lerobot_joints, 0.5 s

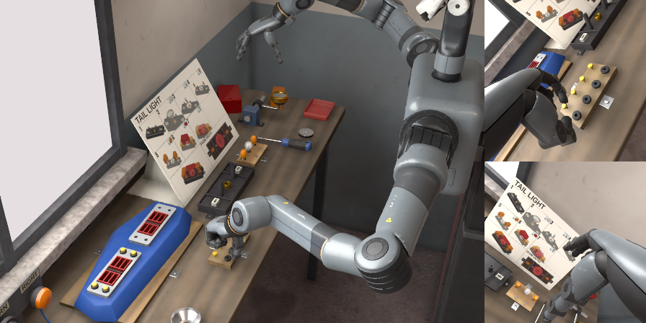R joints 59 80 -30 104 -104 84 -144, 561 -231 360, 0 0 -100, 100 0 0, 96, tips 17 -13 122, 29 106 123, 6 107 125, -18 107 121. L joints 8 74 -33 121 55 -41 14, 511 264 55, 2 -1 -100, -84 55 -2, 12, tips 17 -26 107, 26 -64 108, 6 -44 74, -13 -40 66. Torso joints 704. Base. Camera 128 1464 1181, 23 -80 -56, -96 -28 1
{"right_j1.pos": 58.8, "right_j2.pos": 79.6, "right_j3.pos": -30.5, "right_j4.pos": 104.3, "right_j5.pos": -104.4, "right_j6.pos": 83.5, "right_j7.pos": -143.7, "right_grip.pos": 100, "right_thumb_x.pos": 16.8, "right_thumb_y.pos": -12.7, "right_thumb_z.pos": 121.9, "right_index_x.pos": 29.1, "right_index_y.pos": 106.0, "right_index_z.pos": 123.5, "right_middle_x.pos": 5.6, "right_middle_y.pos": 107.0, "right_middle_z.pos": 124.6, "right_ring_x.pos": -18.0, "right_ring_y.pos": 106.8, "right_ring_z.pos": 121.1, "left_j1.pos": 8.5, "left_j2.pos": 74.3, "left_j3.pos": -32.5, "left_j4.pos": 121.4, "left_j5.pos": 55.2, "left_j6.pos": -41.2, "left_j7.pos": 13.6, "left_grip.pos": 12, "left_thumb_x.pos": 17.3, "left_thumb_y.pos": -26.0, "left_thumb_z.pos": 107.1, "left_index_x.pos": 25.6, "left_index_y.pos": -64.4, "left_index_z.pos": 108.1, "left_middle_x.pos": 5.6, "left_middle_y.pos": -43.7, "left_middle_z.pos": 74.2, "left_ring_x.pos": -13.1, "left_ring_y.pos": -40.2, "left_ring_z.pos": 66.0, "t1.pos": 703.7, "forward.pos": 0.0, "left.pos": 0.0, "turn_left.pos": 0.0}

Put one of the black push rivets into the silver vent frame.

{"right_j1.pos": 58.8, "right_j2.pos": 79.6, "right_j3.pos": -30.5, "right_j4.pos": 104.2, "right_j5.pos": -104.4, "right_j6.pos": 83.5, "right_j7.pos": -143.7, "right_grip.pos": 100, "right_thumb_x.pos": 16.8, "right_thumb_y.pos": -12.7, "right_thumb_z.pos": 121.9, "right_index_x.pos": 29.1, "right_index_y.pos": 105.9, "right_index_z.pos": 123.5, "right_middle_x.pos": 5.6, "right_middle_y.pos": 107.0, "right_middle_z.pos": 124.6, "right_ring_x.pos": -18.0, "right_ring_y.pos": 106.8, "right_ring_z.pos": 121.1, "left_j1.pos": 8.3, "left_j2.pos": 71.6, "left_j3.pos": -34.5, "left_j4.pos": 118.8, "left_j5.pos": 52.8, "left_j6.pos": -40.0, "left_j7.pos": 12.8, "left_grip.pos": 13, "left_thumb_x.pos": 17.3, "left_thumb_y.pos": -26.6, "left_thumb_z.pos": 106.7, "left_index_x.pos": 25.6, "left_index_y.pos": -66.7, "left_index_z.pos": 108.4, "left_middle_x.pos": 5.6, "left_middle_y.pos": -43.8, "left_middle_z.pos": 75.1, "left_ring_x.pos": -13.1, "left_ring_y.pos": -40.2, "left_ring_z.pos": 67.1, "t1.pos": 703.7, "forward.pos": 0.0, "left.pos": 0.0, "turn_left.pos": 0.0}
